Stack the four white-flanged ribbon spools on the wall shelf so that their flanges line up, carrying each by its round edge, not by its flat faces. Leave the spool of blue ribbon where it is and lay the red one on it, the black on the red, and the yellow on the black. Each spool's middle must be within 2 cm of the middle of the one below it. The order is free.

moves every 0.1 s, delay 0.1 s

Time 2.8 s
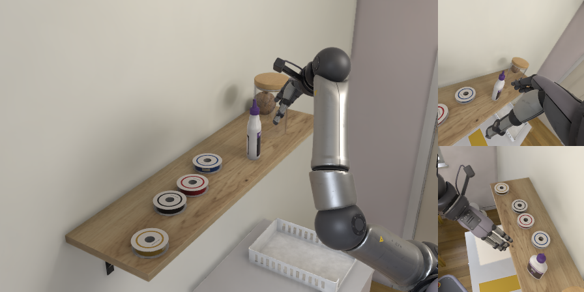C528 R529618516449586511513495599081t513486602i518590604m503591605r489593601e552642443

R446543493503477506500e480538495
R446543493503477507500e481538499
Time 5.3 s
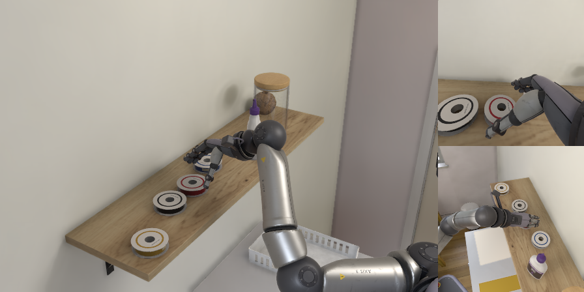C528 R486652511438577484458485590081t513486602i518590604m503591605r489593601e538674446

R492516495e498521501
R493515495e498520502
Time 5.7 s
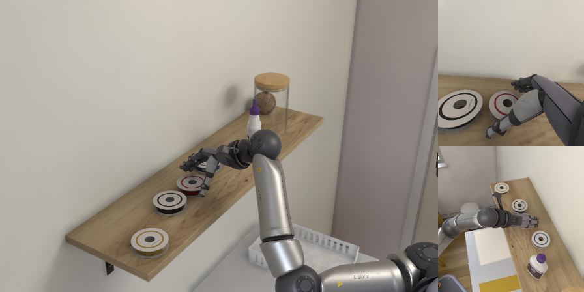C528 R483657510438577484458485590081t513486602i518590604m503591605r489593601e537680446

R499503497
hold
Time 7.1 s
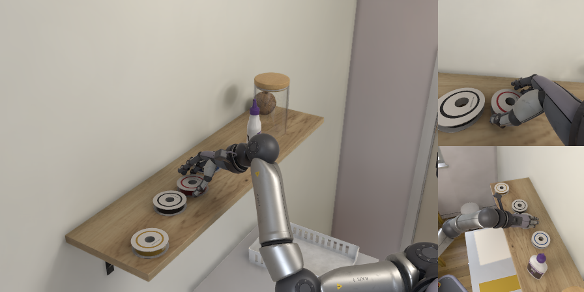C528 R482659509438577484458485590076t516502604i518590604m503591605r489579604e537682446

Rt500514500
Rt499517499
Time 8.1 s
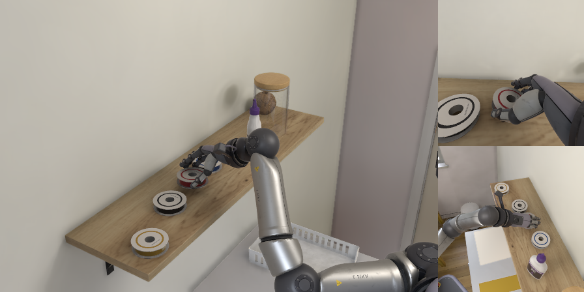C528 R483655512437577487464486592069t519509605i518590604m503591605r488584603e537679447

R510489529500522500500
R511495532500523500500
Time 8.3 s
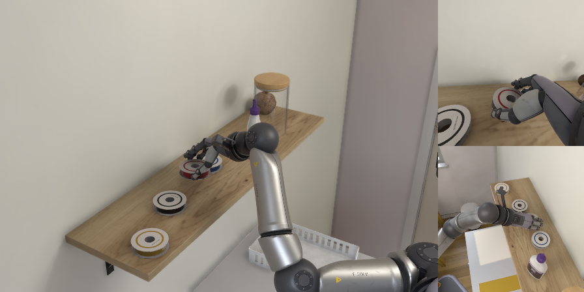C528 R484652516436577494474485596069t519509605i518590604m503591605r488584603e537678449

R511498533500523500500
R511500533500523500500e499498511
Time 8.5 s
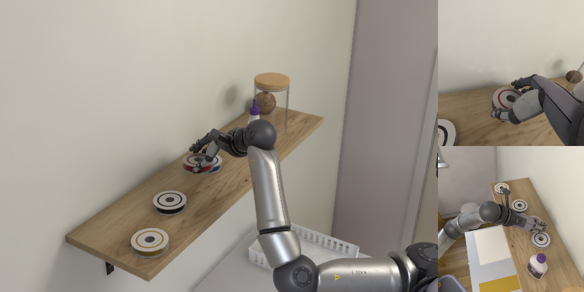C528 R486651521436577502486486598069t519509605i518590604m503591605r488584603e536678452

R510501530500521500500e500497508
R509501526500516500500e500494507
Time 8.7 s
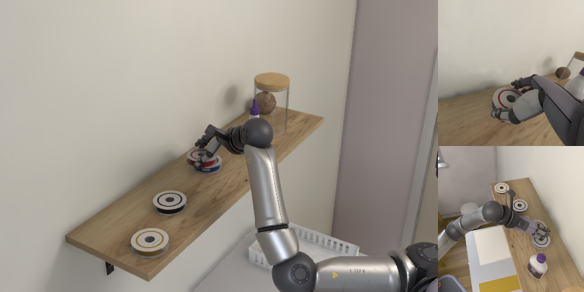C528 R488651527437577510499486599069t519509605i518590604m503591605r488584603e536678454

R507501519501511500500e500495504
R505500511
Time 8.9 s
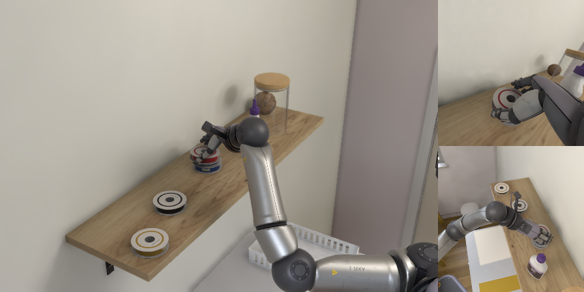C528 R489651532438577517510486599069t519509605i518590604m503591605r488584603e536677455

hold
hold
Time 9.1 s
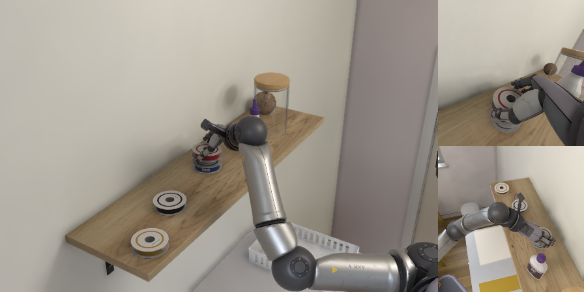C528 R490652535439577520514486598069t519509605i518590604m503591605r488584603e536676456

hold
R501503495502500497500
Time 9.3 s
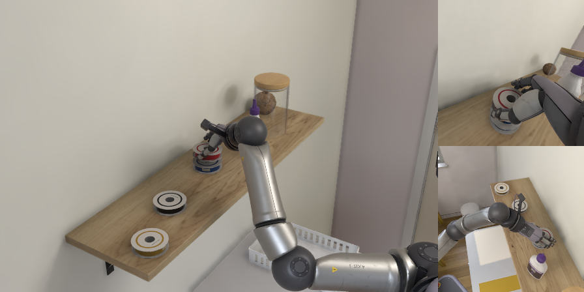C528 R490652536439577520515485598069t519509605i518590604m503591605r488584603e536676455

R500507493504500495500
R500509492504500495500
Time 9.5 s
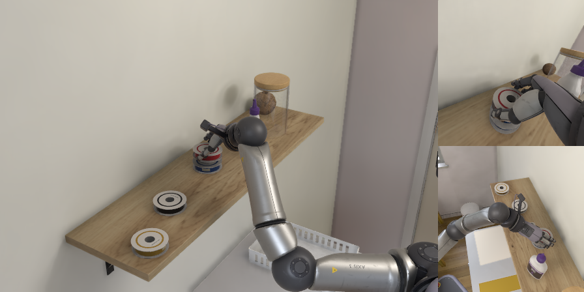C528 R490652535440577521514484598069t519509605i518590604m503591605r488584603e536676455

R500507494
hold
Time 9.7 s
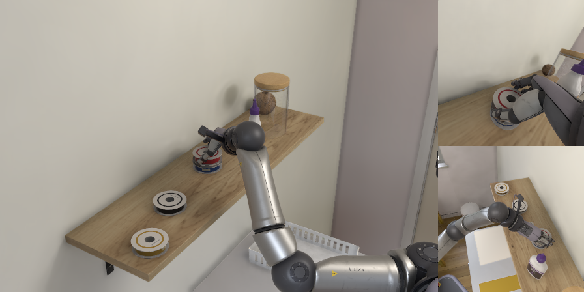C528 R490654534443579523514482597069t519509605i518590604m503591605r488584603e536678454

hold
hold
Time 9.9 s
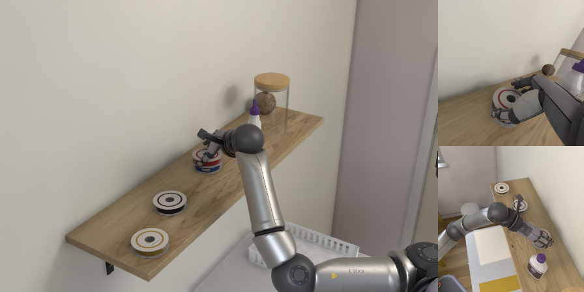C528 R490655534443579523514481597069t519509605i518590604m503591605r488584603e536679454

R501499499
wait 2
Rt496489499r500505499
Rt495489500r500506499
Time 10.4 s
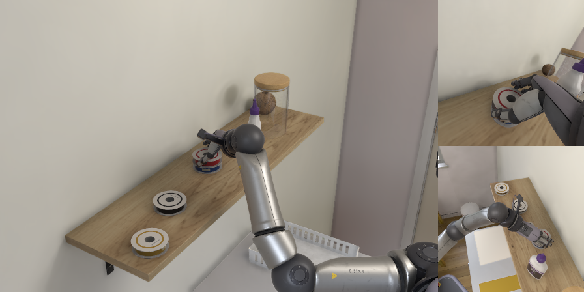C528 R490655534443579523514481597069t519509605i518590604m503591605r488584603e536679454

Rt495487499r500507498
Rt496488499r500505499
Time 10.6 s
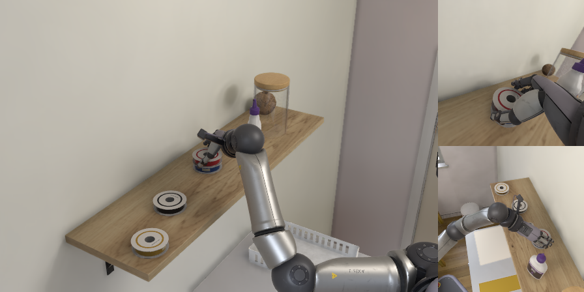C528 R490655534443579523514481597075t516503605i518590604m503591605r488587603e536679454

Rt497491499r501503499
Rt498492498r501502500
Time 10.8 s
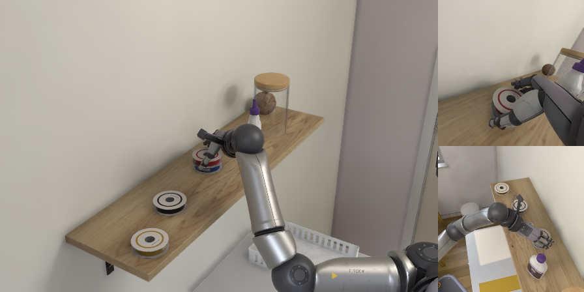C528 R490655534443579523514481597081t514496604i518590604m503591605r487591602e536679454

Rt499493498r501501500
Rt499495498
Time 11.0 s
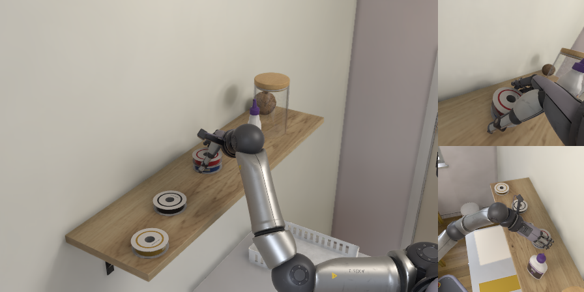C528 R490655534443579523514481597081t512491604i518590604m503591605r488592601e536679454

Rr501500500
hold
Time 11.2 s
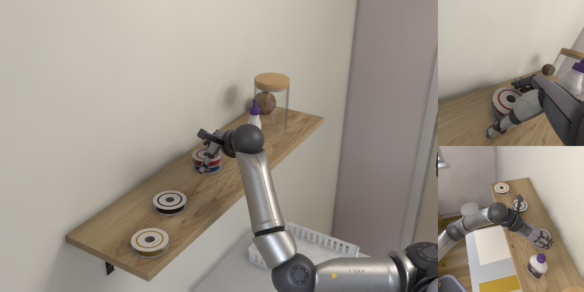C528 R490655534443579523514481597081t512485602i518590604m503591605r489593601e536679454

hold
R501490499
R501482497500498500500t500501500
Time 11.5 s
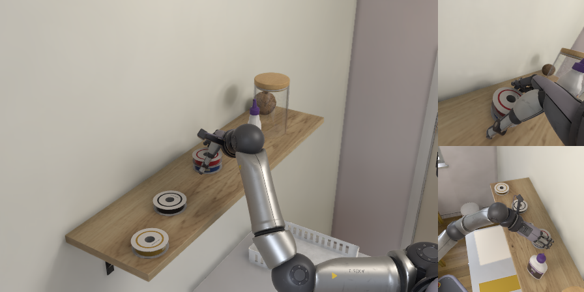C528 R490655534443579523514481597081t511486602i518590604m503591605r489593601e536679454

R498478489500492500500
R494481480499484501500t500501501
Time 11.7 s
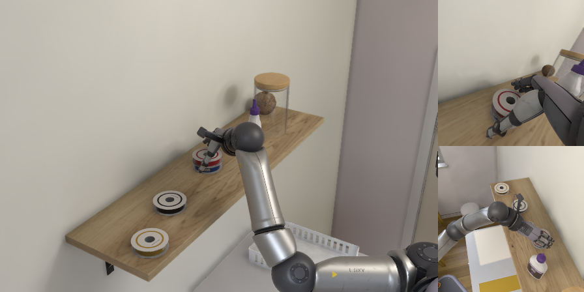C528 R490653534443579523514481597081t512486602i518590604m503591605r489593601e536678454

R491488470499478501500t500501501
R489494465499475502500
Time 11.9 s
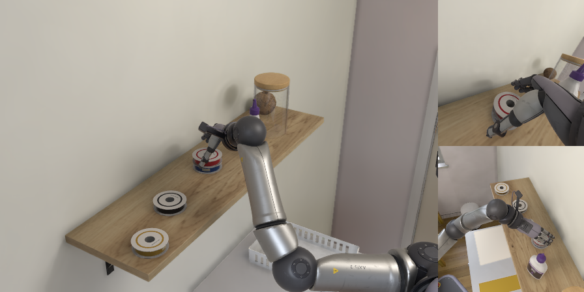C528 R489650532442579519507482598081t512487602i518590604m503591605r489593601e536675454

R487500463499474502500t500499500
R487502463498474502500
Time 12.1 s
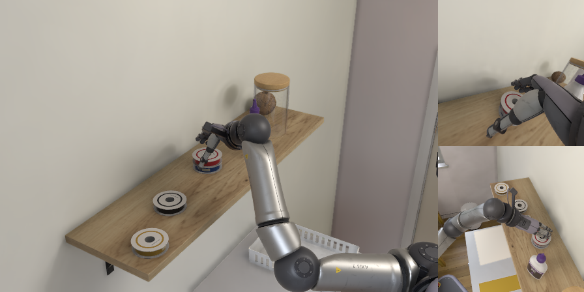C528 R487649526439579510494482598081t512487602i518590604m503591605r489593601e537673451

R487503463498474502500
R487503462498474502500
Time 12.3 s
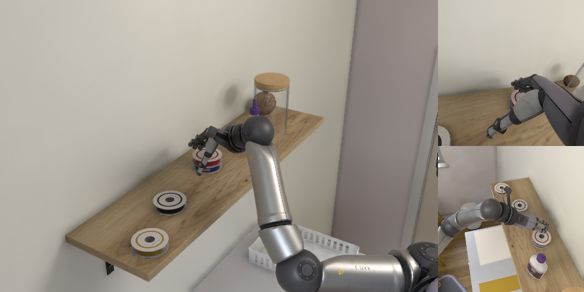C528 R485649520437578501480483597081t512486602i518590604m503591605r489593601e538672448

R487503463498475502500e502500492
R486503462499475501500e499506500
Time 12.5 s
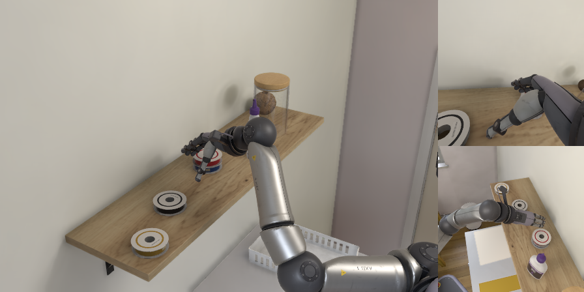C528 R482650514437577491467484593081t512486602i518590604m503591605r489593601e538672446

R486503463499475501500e498508503
R486503464499475501500e497510507
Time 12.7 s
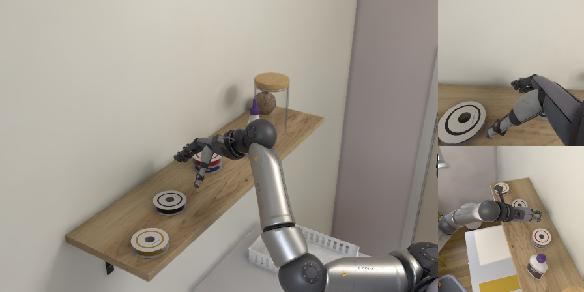C528 R480650508438577482454484587081t512486602i518590604m503591605r489593601e538672445

R487503466498479501500e498509504
R490502470499485501500
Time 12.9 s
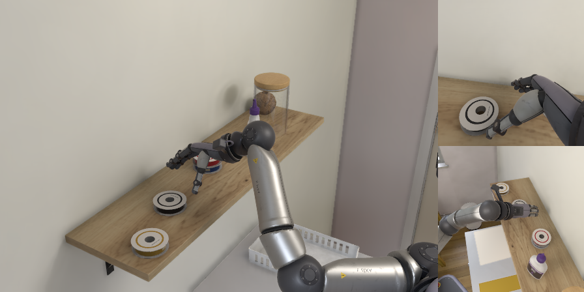C528 R478651502441576473443484580081t512486602i518590604m503591605r489593601e538674446

R494501479
hold
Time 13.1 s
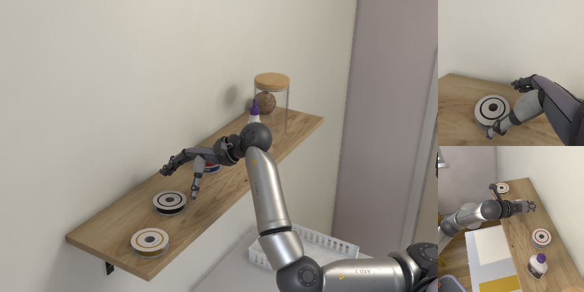C528 R476652497444576466435485574081t512486602i518590604m503591605r489593601e538675447

R500499495
hold
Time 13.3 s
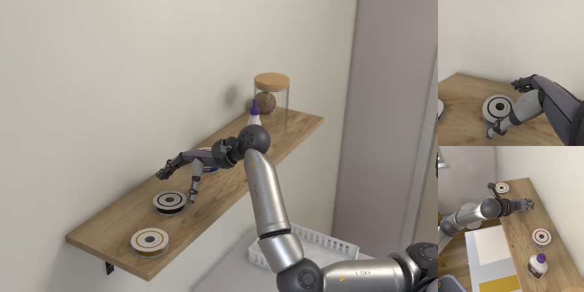C528 R475652494445576465433485572081t512486602i518590604m503591605r489593601e538676446

hold
R499504497
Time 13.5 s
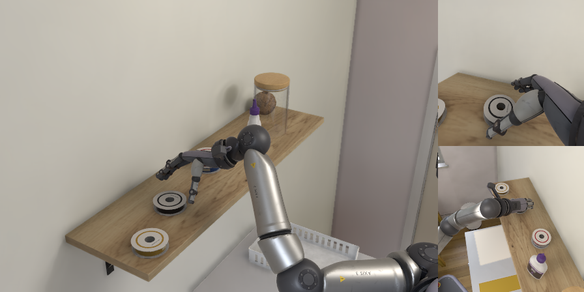C528 R475652494445576465433485572081t512486602i518590604m503591605r489593601e538676446

R497508495
R494513493499500500500e499513498
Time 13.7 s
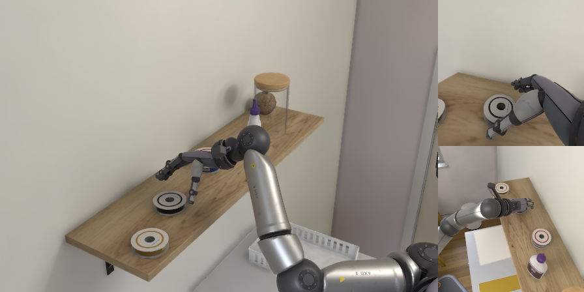C528 R474652494445576465433485572081t512486602i518590604m503591605r489593601e538676446

R492515492e499519499
R493515493e499519500
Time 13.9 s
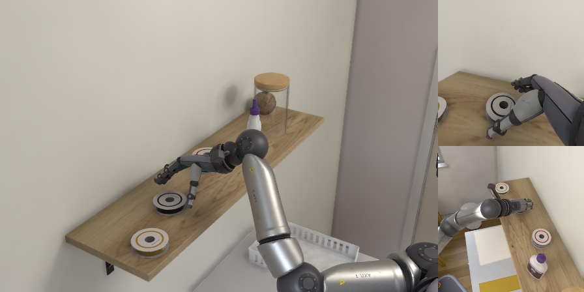C528 R473655493445575464432485572081t512486602i518590604m503591605r489593601e538677445

R495513494
R497507496500500501500
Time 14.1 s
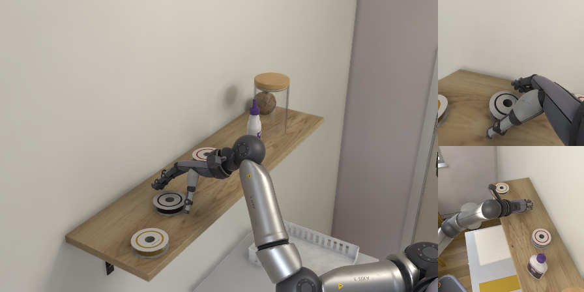C528 R472657492445575464433485572081t512486602i518590604m503591605r489593601e537681445

hold
hold
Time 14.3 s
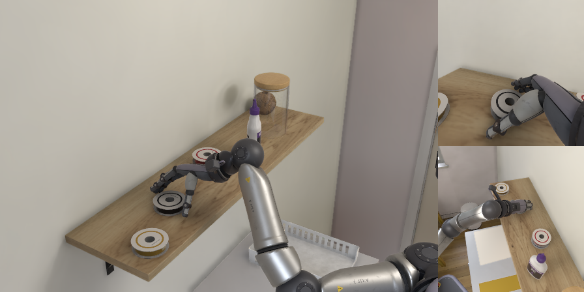C528 R471658491445575464433485572081t512486602i518590604m503591605r489593601e537682445

hold
Rt501505502r500496501
Rt502508502r500492502
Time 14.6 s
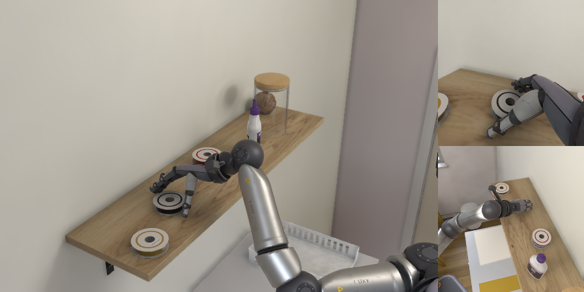C528 R471659491444575464433485572081t512486602i518590604m503591605r489593601e537683444

Rt502508502r499492502
Rt501507501r499492502
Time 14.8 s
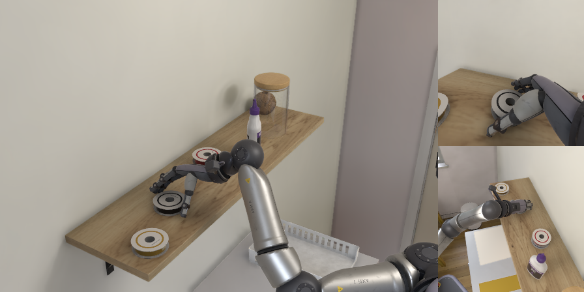C528 R471659491444575464433485572081t512490603i518590604m503591605r489589602e537683444

Rt501508501r500492501
Rt501508501r500492501
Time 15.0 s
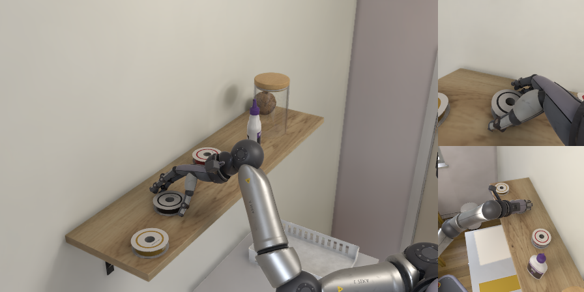C528 R471659491444575464433485572081t513495604i518590604m503591605r489584604e537683444

Rt501508500r501493500
Rt501507500r501492500
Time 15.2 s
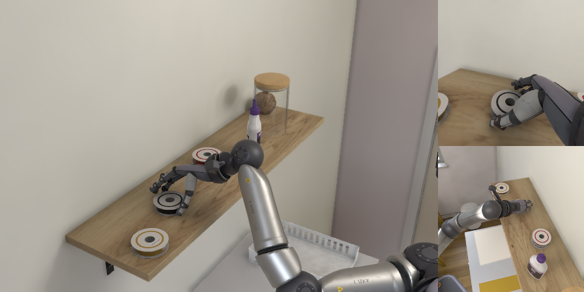C528 R471659491444575464433485572079t514499605i518590604m503591605r489579604e537683444

Rt501508500r501492500
Rt501511500r501492500
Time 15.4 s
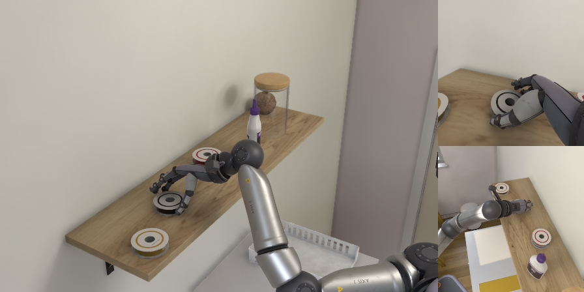C528 R471659491444575464433485572078t515500604i518590604m503591605r489578604e537683444

Rt501514500r501492500
hold
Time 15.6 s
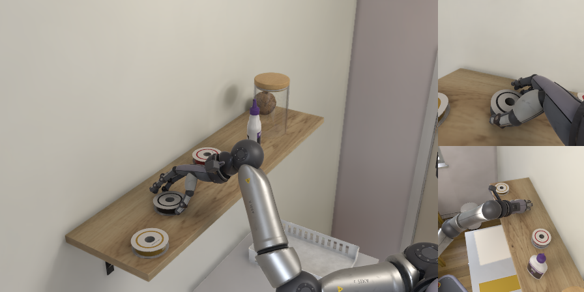C528 R471659491444575464433485572077t516501604i518590604m503591605r489578604e537683444

Rt498511500r501491500
Rt497510500
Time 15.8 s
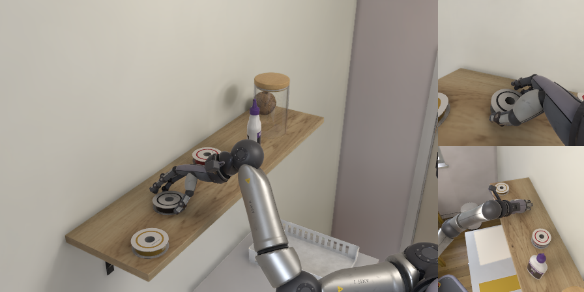C528 R471659491444575464433485572074t518504604i518590604m503591605r489579604e537683444

R502496501
R504490504
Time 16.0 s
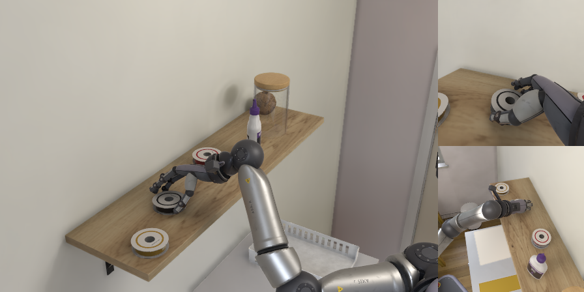C528 R471659491444575464433485572074t518504605i518590604m503591605r488579604e537683444

R507482511500503500500
R511474518500510500500
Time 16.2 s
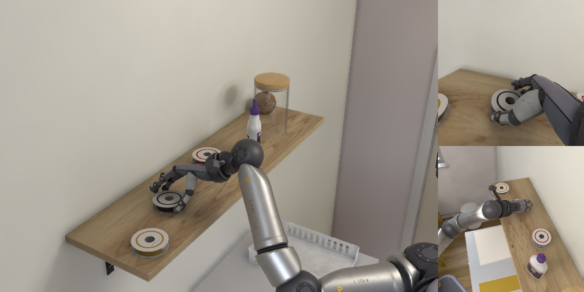C528 R471658492444575464433485572074t518504605i518590604m503591605r488579604e537682445

R514471525500516500500
R517473530500520500500
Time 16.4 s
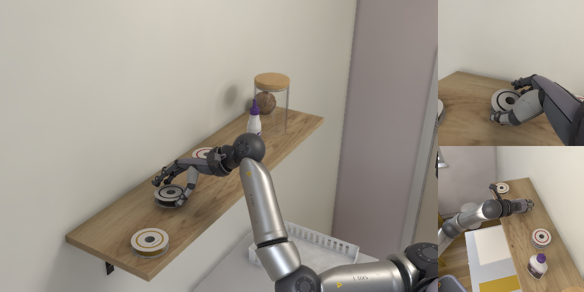C528 R472655494443575466435485574074t518504605i518590604m503591605r488579604e537680447

R519479534500522500500
R520485537500523500500
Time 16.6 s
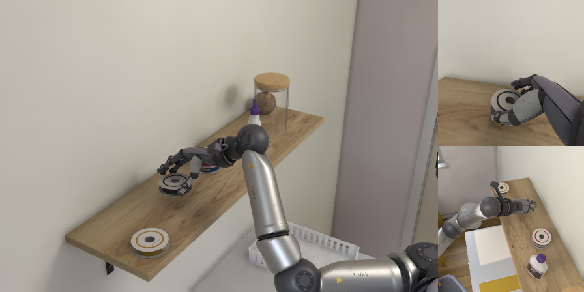C528 R475650499440575472443485581074t518504605i518590604m503591605r488579604e537677449

R520491539501523500500
R520495540501523500500
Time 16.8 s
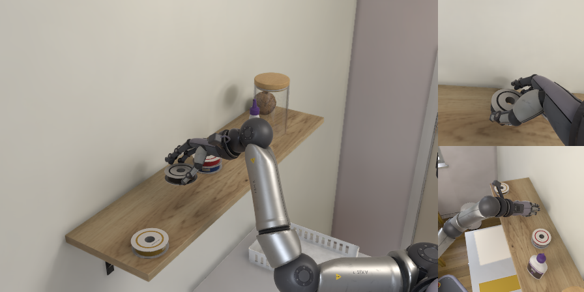C528 R478647505437575479454485587074t518504605i518590604m503591605r488579604e537676451

R519497540501523500500
R519498540500524500500e499499511
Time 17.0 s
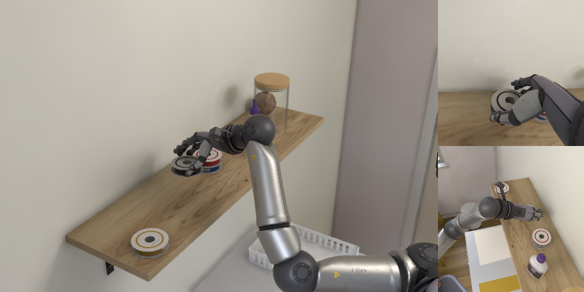C528 R481646512435575488465485593074t518504605i518590604m503591605r488579604e536676453

R519499540500524500500e500495507
R519500540500523500500e501490503
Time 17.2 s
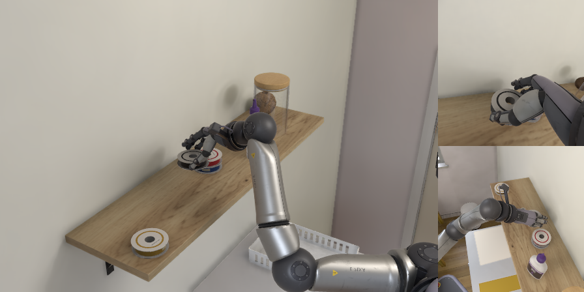C528 R483646519434575496478485596074t518504605i518590604m503591605r488579604e536676455

R518501536500520500500e501490503
R514501530500514500500e502489501
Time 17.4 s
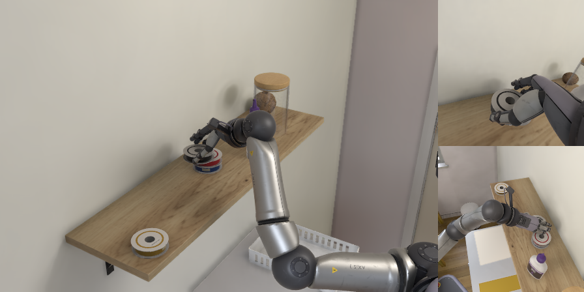C528 R486646526434575505491485598074t518504605i518590604m503591605r488579604e536675456

R510501521e501491503
R506500511e501494501
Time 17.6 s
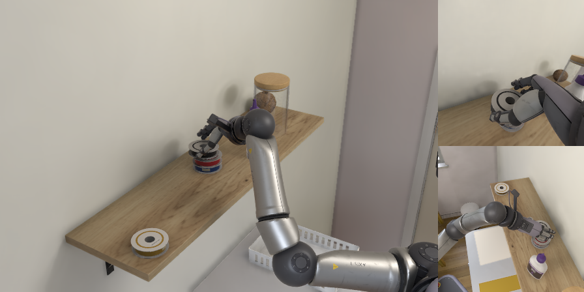C528 R489647532435575511500486599074t518504605i518590604m503591605r488579604e536673456

Re500498501
hold
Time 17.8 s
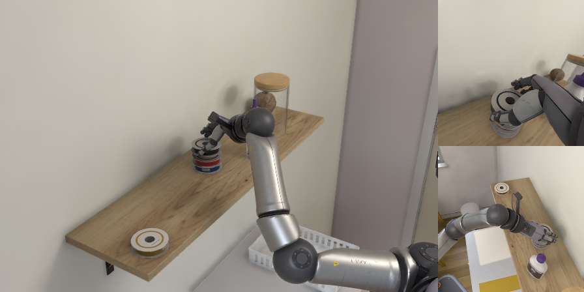C528 R490647535435575513503486599074t518504605i518590604m503591605r488579604e537672457

hold
hold
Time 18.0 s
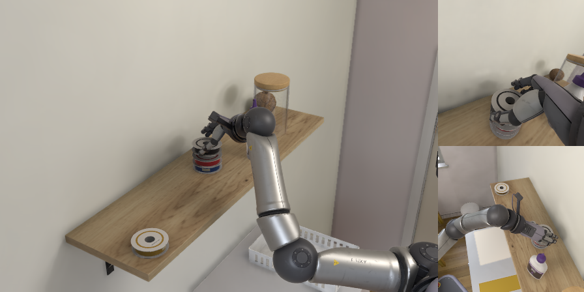C528 R490647535435575513503485599074t518504605i518590604m503591605r488579604e537672457

R502502498503500498500
R502506497506500497500
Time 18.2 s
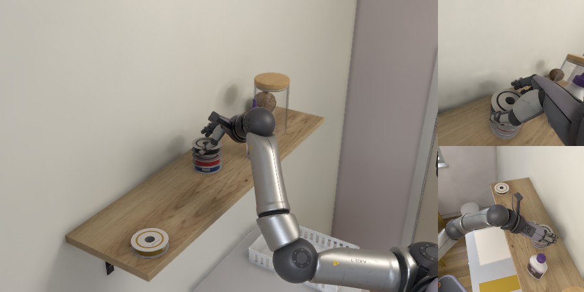C528 R490647535435575513503485599074t518504605i518590604m503591605r488579604e537672457

R502508496
R501507497
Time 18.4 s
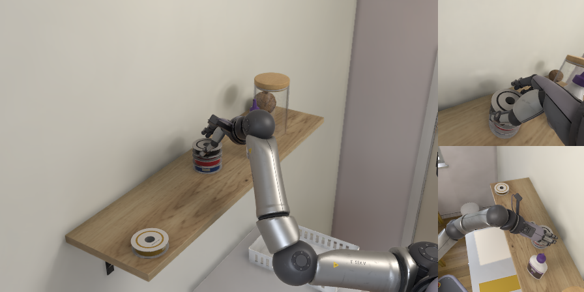C528 R490648535437576515502482598074t518504605i518590604m503591605r488579604e536673456

hold
hold
